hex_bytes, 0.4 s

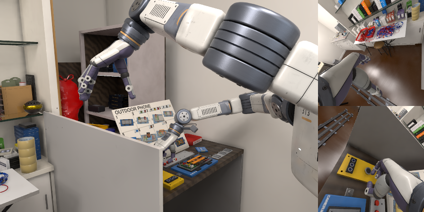R 23 447 999, 0 100 0, -84 0 -54, 12, tips 17 27 106, 18 64 108, 6 44 74, -10 40 65, -21 39 60. L -128 87 622, 0 100 0, 100 0 1, 96, tips 15 12 123, 21 -106 124, 4 -106 125, -13 -107 122, -28 -104 102. Base. Camera 1311, 0 18 98, 100 1 0

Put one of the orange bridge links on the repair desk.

7895097CC7FC804C9EEF88008128018077E67F6800800800800800800800800800800800800800800800000800800800800800800800800800800800800800800800800800800
